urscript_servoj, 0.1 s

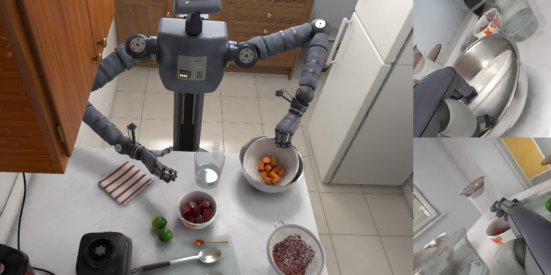R joints 53 55 -80 106 -143 -18 -80, 511 -50 129, -10 99 -14, 96 13 24, 96, tips 15 -33 110, 21 127 110, 4 127 112, -13 127 108, -29 120 89. L joints 31 114 -51 128 126 -19 -47, 397 371 125, 22 -2 -98, -74 65 -18, 0, tips 15 -36 125, 17 -51 125, 4 -50 124, -12 -49 121, -28 -55 109. Torso joints 733. Camera 1410 -29 1235, -68 7 -73, 2 100 8
servoj([0.9171, 0.9553, -1.3951, 1.8446, -2.4941, -0.3081, -1.3987]) # right
rq_move(0) # right
set_thumb([0.015, -0.033, 0.110]) # right
set_index([0.021, 0.127, 0.110]) # right
set_middle([0.004, 0.127, 0.112]) # right
set_ring([-0.013, 0.127, 0.108]) # right
set_little([-0.029, 0.120, 0.089]) # right
servoj([0.5439, 1.9954, -0.8945, 2.2420, 2.1970, -0.3316, -0.8174]) # left
rq_move(255) # left
set_thumb([0.015, -0.036, 0.125]) # left
set_index([0.017, -0.051, 0.125]) # left
set_middle([0.004, -0.050, 0.124]) # left
set_ring([-0.012, -0.049, 0.121]) # left
set_little([-0.028, -0.055, 0.109]) # left
set_torso([0.733])

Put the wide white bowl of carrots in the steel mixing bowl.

servoj([0.9155, 0.9572, -1.3944, 1.8460, -2.4940, -0.3096, -1.3997]) # right
set_ring([-0.013, 0.126, 0.108]) # right
set_little([-0.030, 0.122, 0.087]) # right
servoj([0.5371, 1.9919, -0.8868, 2.2483, 2.1895, -0.3150, -0.8089]) # left
set_thumb([0.014, -0.040, 0.123]) # left
set_index([0.017, -0.049, 0.124]) # left
set_middle([0.004, -0.050, 0.123]) # left
